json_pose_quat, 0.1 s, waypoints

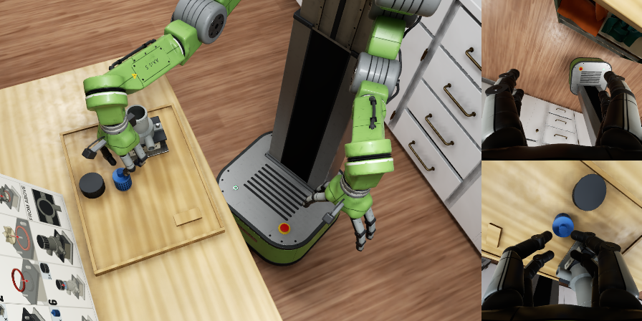R 581 -129 104, 0 1 -100, 8 -100 -1, 28, tips 18 -22 147, 18 22 147, -18 22 147, -18 -21 146. L 365 342 147, 0 0 -100, 0 -100 0, 126, tips 18 74 147, 18 -74 147, -18 -74 147, -18 74 147. Base. Camera 889 462 1114, -42 -33 -84, -68 73 5
{"right": {"position": [0.581, -0.129, 0.104], "rotation": [0.003, -0.999, -0.039, -0.001], "gripper": 0.028, "thumb": [0.018, -0.022, 0.147], "index": [0.018, 0.022, 0.147], "middle": [-0.018, 0.022, 0.147], "ring": [-0.018, -0.021, 0.146]}, "left": {"position": [0.365, 0.342, 0.147], "rotation": [0.001, -1.000, 0.000, 0.000], "gripper": 0.126, "thumb": [0.018, 0.074, 0.147], "index": [0.018, -0.074, 0.147], "middle": [-0.018, -0.074, 0.147], "ring": [-0.018, 0.074, 0.147]}, "base": [0.000, 0.000, 0.000]}

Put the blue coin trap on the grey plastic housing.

{"right": {"position": [0.583, -0.132, 0.089], "rotation": [0.000, -1.000, -0.032, 0.000], "gripper": 0.027, "ring": [-0.018, -0.022, 0.146]}, "left": {"position": [0.366, 0.343, 0.147]}}
